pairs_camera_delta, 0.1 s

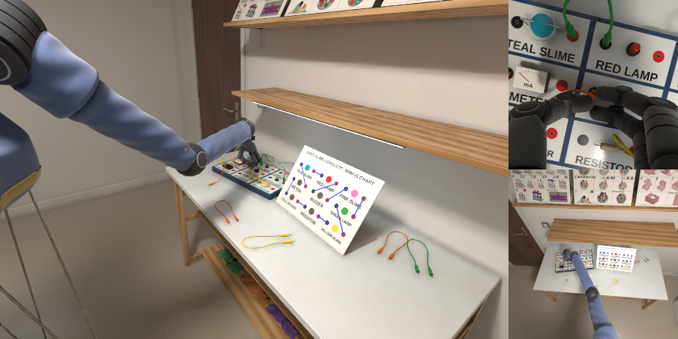R -23 -23 1546, 14 78 61, 81 26 -52, 0, tips 0 -11 157, 15 12 159, -15 6 158. Base. Camera 691, 1 -91 -42

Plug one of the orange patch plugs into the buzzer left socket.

position x=+0 y=+7 z=+2 rotation rx=-0.4 ry=-0.1 rz=+0.2 thumb thumb_x=+0 thumb_y=+4 thumb_z=-1 index index_x=+0 index_y=-7 index_z=-1 middle middle_x=+0 middle_y=+1 middle_z=+0 | base forward=+0 left=+0 turn_left=+0.0
